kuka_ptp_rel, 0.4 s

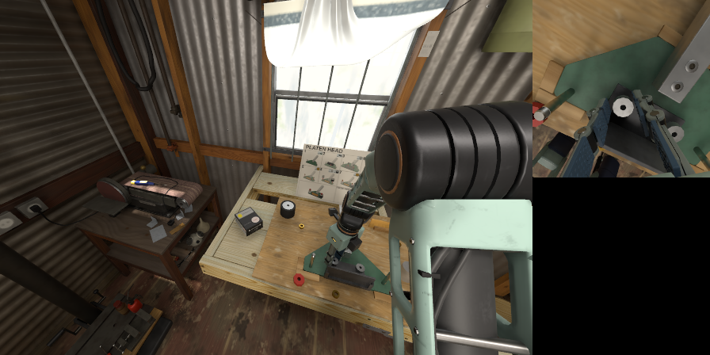R joints -39 30 -21 117 19 35 125, 432 159 63, 1 1 -100, 87 -50 0, 37. Torso joints 413. Base. Camera -5 181 689, 69 43 -58, 53 -85 0

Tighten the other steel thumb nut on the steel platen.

PTP_REL {A1 9.60, A2 -1.05, A3 11.35, A4 -0.22, A5 -10.21, A6 -0.83, A7 -39.19}
